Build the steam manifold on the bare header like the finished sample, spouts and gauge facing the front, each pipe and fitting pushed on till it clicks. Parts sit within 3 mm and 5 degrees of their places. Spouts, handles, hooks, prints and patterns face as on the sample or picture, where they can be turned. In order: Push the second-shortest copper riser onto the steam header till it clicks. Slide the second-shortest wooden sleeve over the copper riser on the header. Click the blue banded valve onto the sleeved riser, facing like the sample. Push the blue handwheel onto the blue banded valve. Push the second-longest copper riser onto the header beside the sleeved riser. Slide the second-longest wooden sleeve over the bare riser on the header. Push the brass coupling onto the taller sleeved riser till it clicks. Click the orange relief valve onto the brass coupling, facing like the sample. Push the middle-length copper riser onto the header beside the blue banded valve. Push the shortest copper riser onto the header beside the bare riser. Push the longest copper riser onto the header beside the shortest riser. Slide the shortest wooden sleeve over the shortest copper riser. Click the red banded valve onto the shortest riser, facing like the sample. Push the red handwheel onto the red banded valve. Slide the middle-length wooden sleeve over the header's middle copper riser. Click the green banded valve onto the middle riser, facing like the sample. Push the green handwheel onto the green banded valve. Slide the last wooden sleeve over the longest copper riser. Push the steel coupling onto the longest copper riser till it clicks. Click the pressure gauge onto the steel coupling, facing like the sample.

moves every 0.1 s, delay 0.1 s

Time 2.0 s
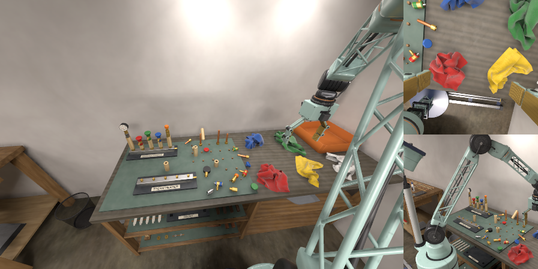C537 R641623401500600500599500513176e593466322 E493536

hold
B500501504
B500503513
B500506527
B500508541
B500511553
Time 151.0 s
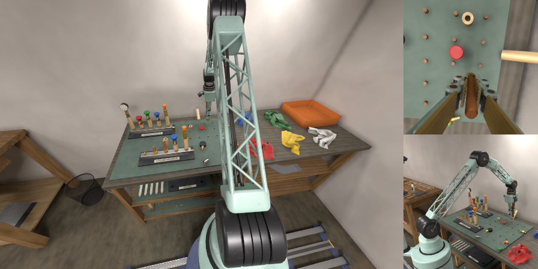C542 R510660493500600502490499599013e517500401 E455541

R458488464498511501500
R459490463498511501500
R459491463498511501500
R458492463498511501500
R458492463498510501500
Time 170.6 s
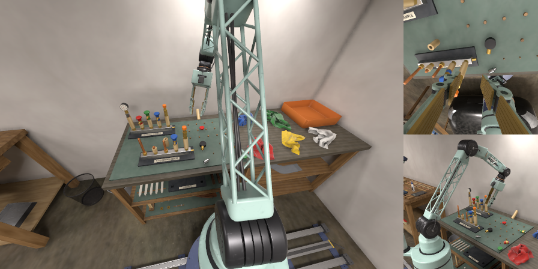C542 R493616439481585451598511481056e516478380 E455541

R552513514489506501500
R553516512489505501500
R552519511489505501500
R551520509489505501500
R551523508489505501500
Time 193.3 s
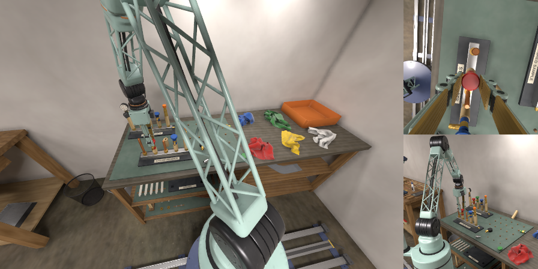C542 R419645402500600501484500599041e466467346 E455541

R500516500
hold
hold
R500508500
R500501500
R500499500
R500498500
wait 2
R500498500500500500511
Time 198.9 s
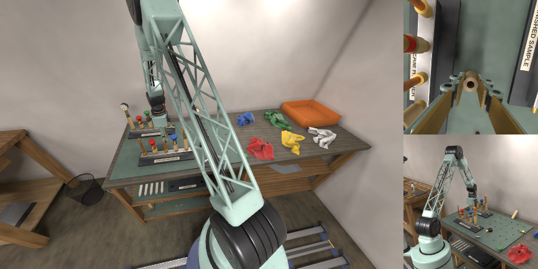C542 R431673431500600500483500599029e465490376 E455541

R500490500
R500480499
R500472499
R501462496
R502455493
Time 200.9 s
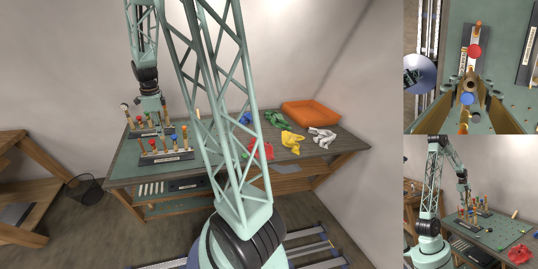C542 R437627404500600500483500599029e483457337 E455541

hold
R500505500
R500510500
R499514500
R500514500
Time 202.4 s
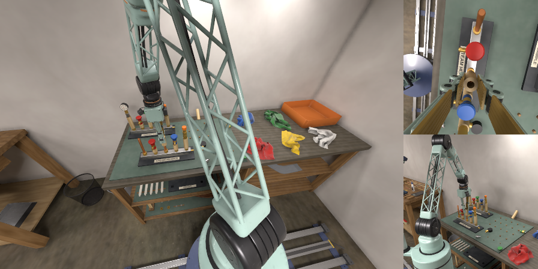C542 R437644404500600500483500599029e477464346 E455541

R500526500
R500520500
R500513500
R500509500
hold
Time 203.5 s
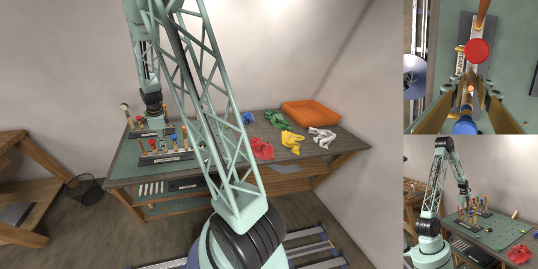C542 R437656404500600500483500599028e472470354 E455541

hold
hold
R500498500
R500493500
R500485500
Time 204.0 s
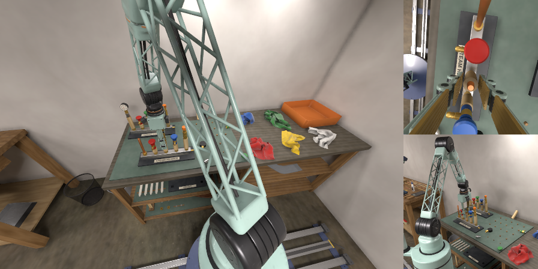C542 R437655404500600500483500599038e472470354 E455541

R500475500
R502466502
R504458507500500501500
R511457515
R518459524499499502500
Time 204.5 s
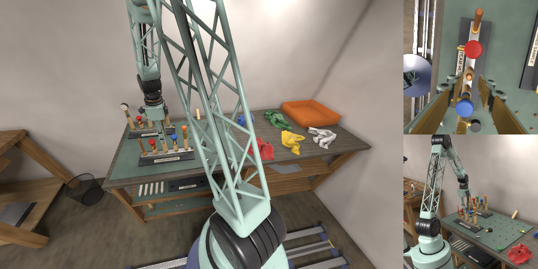C542 R438638406499600501483499599038e479463345 E455541

R525465532498499504500
R530471536497499506500
R534477539497498507500
R536482540498498508500
R538486540498498508500
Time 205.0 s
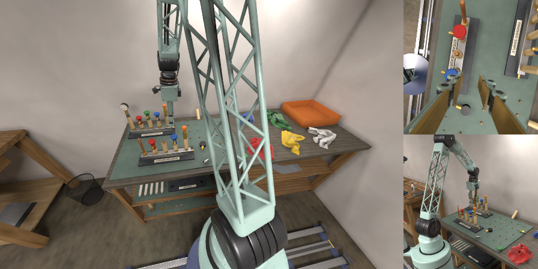C542 R452622423489599497480501598038e494458345 E455541

R540488539498498508500
R541492539498498508500
R542494538498498509500
R542497538498498509500
R543499537498498508500
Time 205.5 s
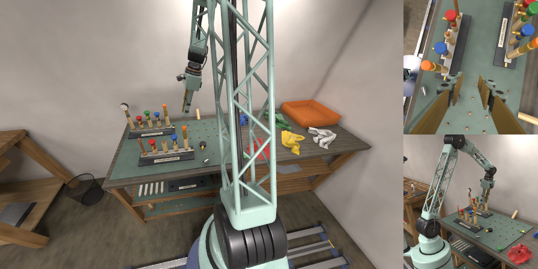C542 R473616443473596491476502597038e510462357 E455541

R544501536498498508500
R545503535498499509500
R545505534498499509514
R545507532498498509500
R546510532498498508525
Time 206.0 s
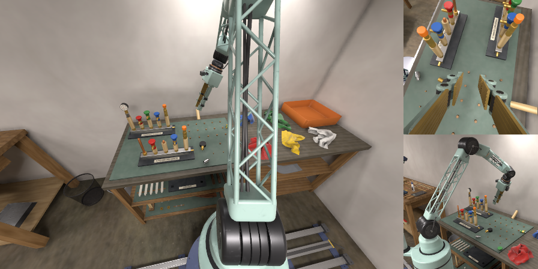C542 R496617462458590485472503596045e527473375 E455541

R547512531498498508500
R546514529498499509505
R546516528498499509500
R546519526498499509500
R546521526498498509500
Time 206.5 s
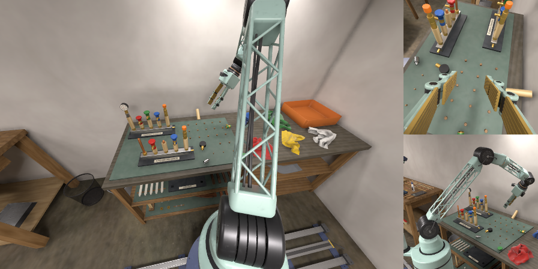C542 R521623477446581479468503595070e546492393 E455541

R546523524498498509500
R546526522498499509500
R544528519498499509500
R542531518498499510500
R539534516498499509500
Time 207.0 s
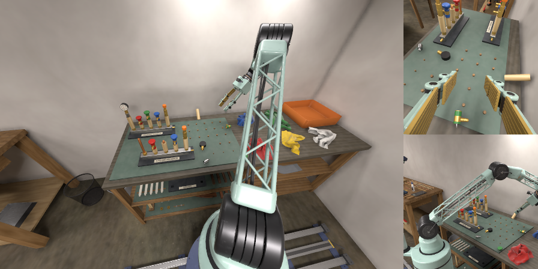C542 R545635489434571473464502593070e567519409 E455541

R538536513498499508500
R535539511498499507500
R531542508498499507500
R525543504499500505500
R517541501499500504500
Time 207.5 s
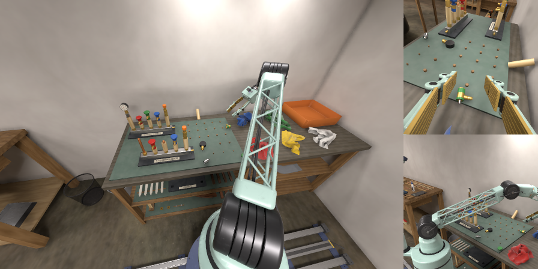C542 R564654495427560468461500592070e584554420 E455541

R509536499
R502532498
R497522496
R496515497
R497508499
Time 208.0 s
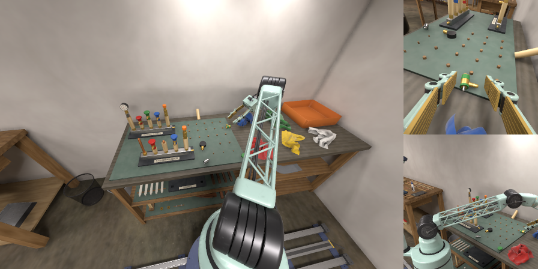C542 R567669494425557468461500592070e589571422 E455541

R498503499
hold
hold
R500500501500500500500
hold
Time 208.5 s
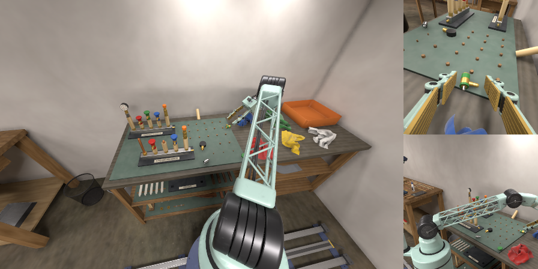C542 R566671494425558468461500592070e588571422 E455541

hold
R498502499
R496506498
R493512497
R491515496
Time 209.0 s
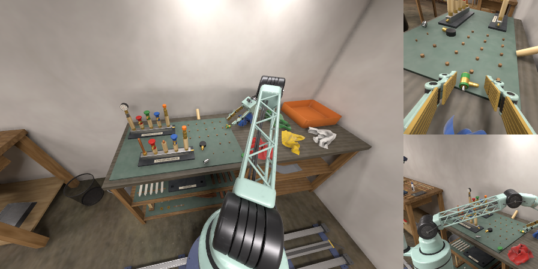C542 R565673493425558468461500592070e588571423 E455541

R491516495
R492514496
R494510497
R496506498
R498502500
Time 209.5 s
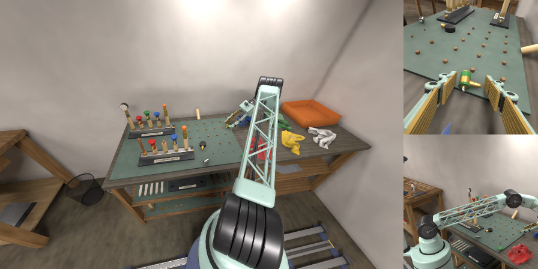C542 R561680491425558468461500592070e586572423 E455541

hold
hold
R500500500500501500460
R500500500500501500460
R500500500500500500460
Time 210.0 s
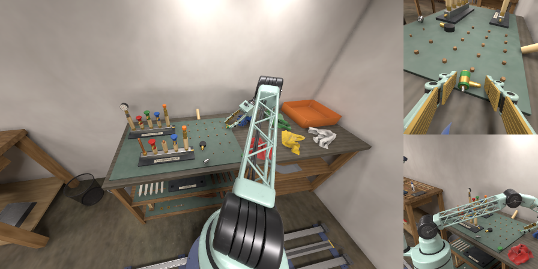C542 R560680491425558469461500592070e586572423 E455541

R500500500500500500460
R500500500500500500460
R500500499500500500490
R500500500500500500490
R500500500500500500490
hold
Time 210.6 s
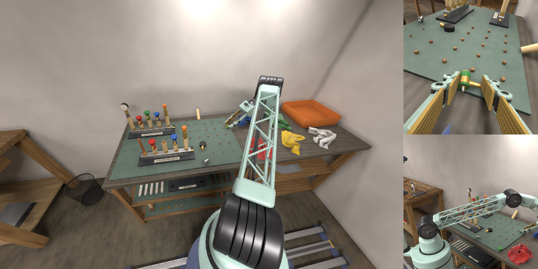C542 R560680491425558469461500592053e586571423 E455541

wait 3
R500495500
R500489500
R499480500500500499500
R497472500499501499500
R491463499497502498500
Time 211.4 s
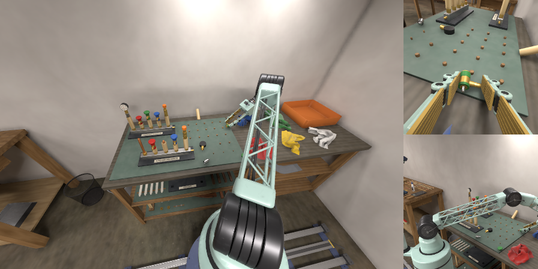C542 R560676491425558469462500592053e586568423 E455541

R486457498494504497500
R480457497491506495500
R477460496488509494500
R476465495487510493500
R478470494486511493500
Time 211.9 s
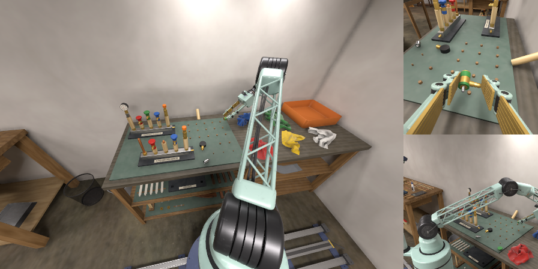C542 R552656490426560470472514595053e579547419 E455541

R479475493486511493500
R479478492486511493500
R478478492487512493500
R477479491487512493500
R477480490487512493500
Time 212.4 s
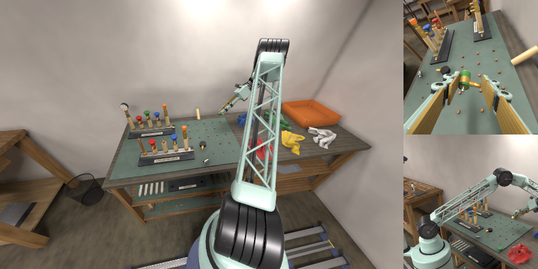C542 R540642486428563471497539592053e570529414 E455541

R477482490487512493500
R477482489487511493500
R476483488487512493500
R475484487487512493500
R475485486487512493500
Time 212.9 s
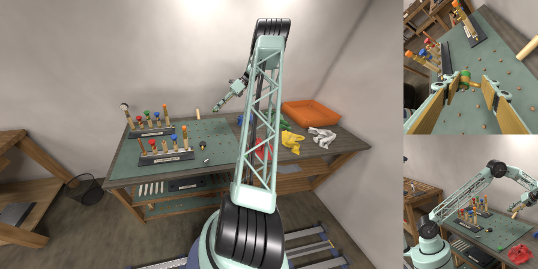C542 R528633480430565472523558578053e561514408 E455541

R475486486487512493500
R475487486487512493500
R476487485488513493500
R475488485488513494500
R475489483488513494500
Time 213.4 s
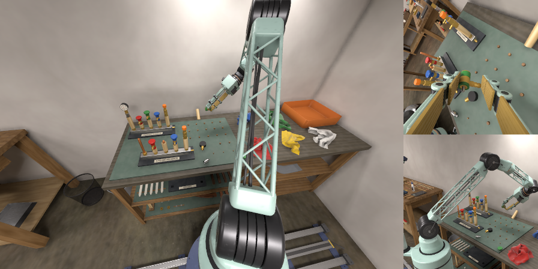C542 R514626473432568474548569555053e552501400 E455541

R476490483487513493500
R475491482487512493500
R476491483488512494500
R475493482488513494500
R476493481488514494500
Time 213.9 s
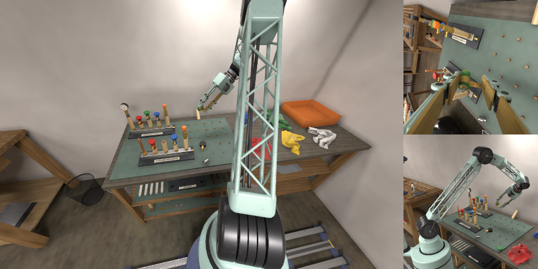C542 R501621464434571475566570525053e543490392 E455541

R476494481488514494500
R476494481488513494500
R476495480488513494500
R476495480488513494500
R477496479488514494500
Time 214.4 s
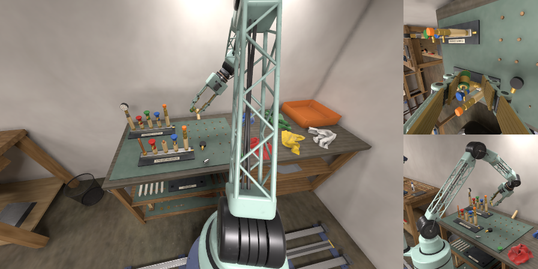C542 R488618454436573476576564492053e535481384 E455541

R477497480489514494500
R477498479489514494500
R477498478489514494500
R477499478489514494500
R478499478489514494500
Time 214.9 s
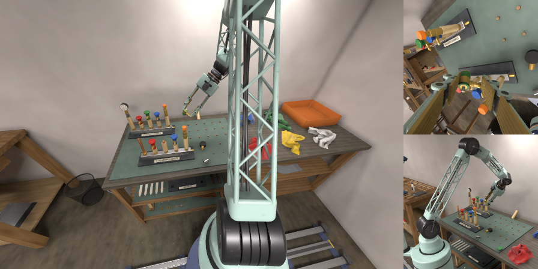C542 R476617443438576478576550459053e527473375 E455541

R478500478489514494500
R479501477489514495500
R479501477489515495500
R479502477489515495500
R479503476489514494500
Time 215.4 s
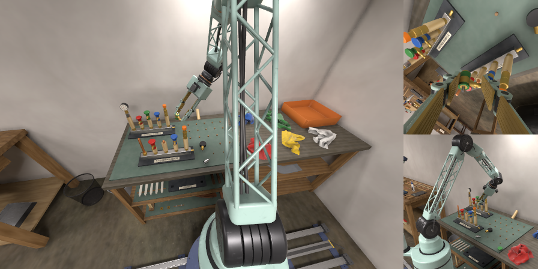C542 R464618431441578479565531431053e520467366 E455541

R479505476489514494500
R478506474490515495500
R478507472491514495500
R478510470492513496500
R479512471493510497500
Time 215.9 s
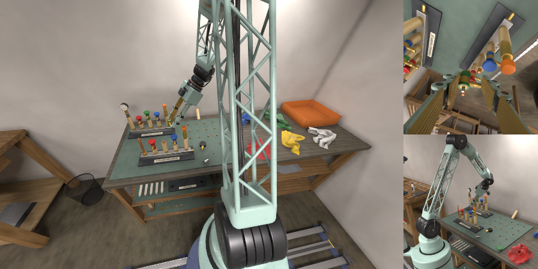C542 R452621417444580481546511412053e512463359 E455541

R481514473494508498500
R484516476495505498500
R489518482497503499500
R493517489
R497513494
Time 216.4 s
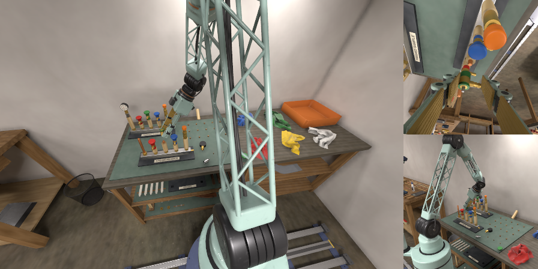C542 R443629404445581481533501406053e506462357 E455541

R499509498
R500505499
hold
hold
hold
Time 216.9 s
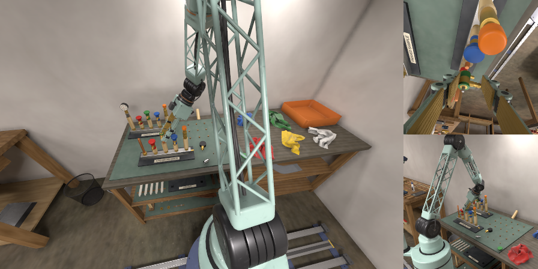C542 R442634402444581481533500406053e504464360 E455541

R500504500
R500509500
R500512500
R500511499
R500510500
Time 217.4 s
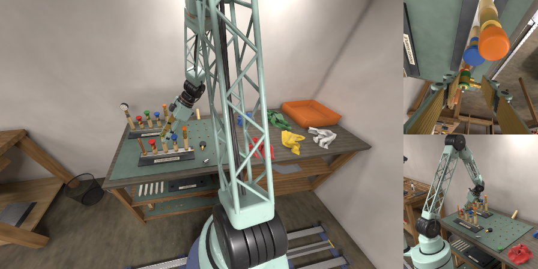C542 R442637402444581480533500406053e504466362 E455541

R500509500
R501508500500500499500
R501509500
R500511500500500498500
R500513500499500497500
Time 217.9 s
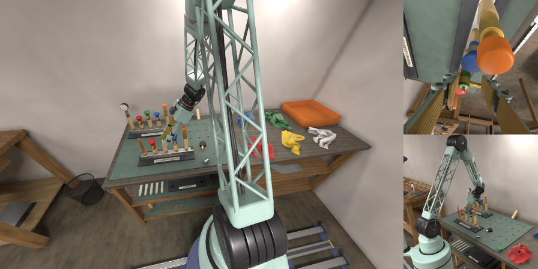C542 R442641403444581481533500406053e503468366 E455541

R499514500499500496500
R499516500499501495500
hold
hold
R500505500500500498500
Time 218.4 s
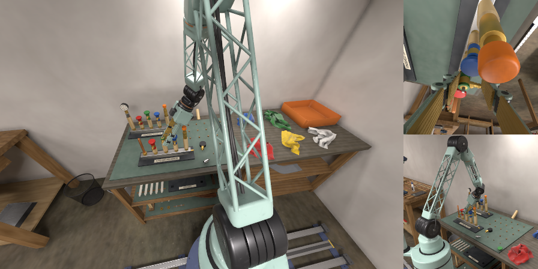C541 R442643403446581480533499406053e502470368 E455541

R500500500500500500500
R500498500
hold
hold
R500498500500500501510
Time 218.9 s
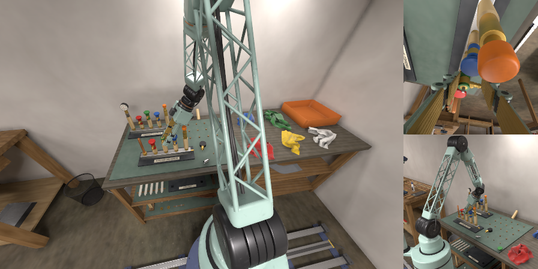C542 R442643402446582480533499406053e502469367 E455541

hold
hold
hold
hold
hold
hold
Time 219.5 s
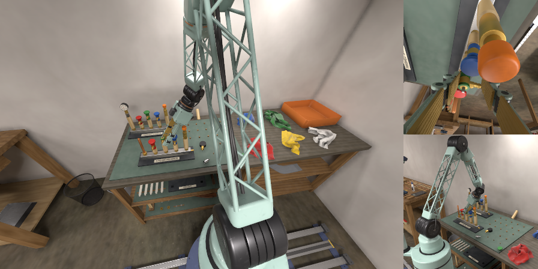C542 R442643402446581480533499406055e502469367 E455541

hold
R501498501
R503494501
R506486502
R509477503
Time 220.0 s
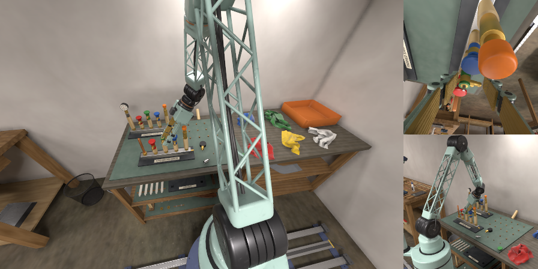C542 R443641403445581480533499406064e503469366 E455541

R514468504
R520461505501499499500
R528458505501498498500
R535458503502497496500
R542464502502496494497
